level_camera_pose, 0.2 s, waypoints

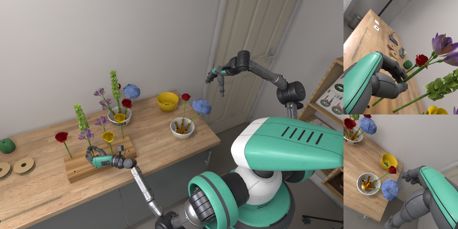R 240 605 834, 0 100 0, -47 0 88, 96, tips 15 -12 123, 21 106 124, 4 106 125, -13 107 122, -28 104 102. L -363 891 659, -65 9 76, 76 0 65, 2, tips 15 -39 125, 24 -55 126, 6 -56 125, -10 -42 57, -22 -41 52. Base. Camera 1091, 3 69 72, 100 -5 0
R560651459500600500453500588096t500500500i500500500m500500500r500500500l500500500 L409723415435509576576500565002t500500500i500500500m500500500r500500500l500500500 B500500500

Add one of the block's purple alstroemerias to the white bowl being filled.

L410722414436510576577500564000t501491497i499504499m500504499r500500501
